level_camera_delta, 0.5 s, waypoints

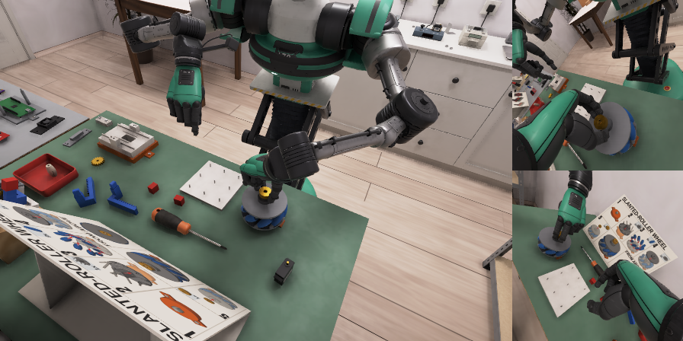R -129 421 590, 0 100 -1, 0 -1 -100, 16, tips 15 25 125, 15 68 126, 6 44 74, -10 41 66, -21 39 59. L 43 495 443, 0 100 -1, 49 -1 -87, 31, tips 17 -24 125, 23 -69 125, 6 -70 125, -10 -43 56, -22 -41 51. Base. Camera 1408, 3 69 72, 100 -4 0

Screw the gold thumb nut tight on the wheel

R499500500500500500499t500500500i500500500m500500500r500500499l500500499 L499500500500451500506t498503500i500497500m500497500r500502507l501502506 B500500500
